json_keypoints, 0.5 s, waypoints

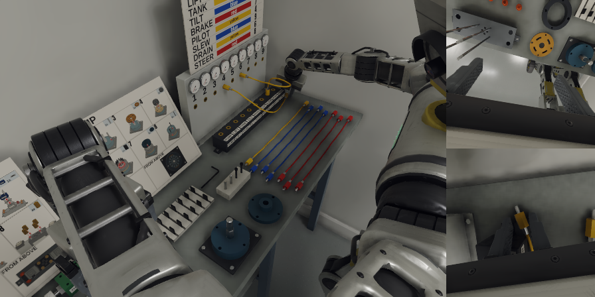R 562 -576 27, 24 -33 -92, -97 -11 -21, 26. L 386 406 317, 0 0 -100, 0 -100 0, 110. Base. Camera 117 502 735, 45 -60 -67, -82 -57 -4
{"right": {"points": [533.2, -536.8, 136.5, 584.1, -573.2, 31.6, 539.5, -578.4, 21.8]}, "left": {"points": [386.2, 405.7, 437.5, 386.3, 340.7, 317.5, 386.2, 470.7, 317.5]}, "base": [0.0, 0.0, 0.000]}

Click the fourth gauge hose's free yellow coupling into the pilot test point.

{"right": {"points": [533.7, -536.4, 128.8, 571.7, -573.7, 20.8, 552.3, -576.1, 16.6]}, "left": {"points": [386.6, 405.7, 437.1, 386.7, 340.7, 317.1, 386.7, 470.7, 317.1]}, "base": [0.2, 0.0, 0.000]}
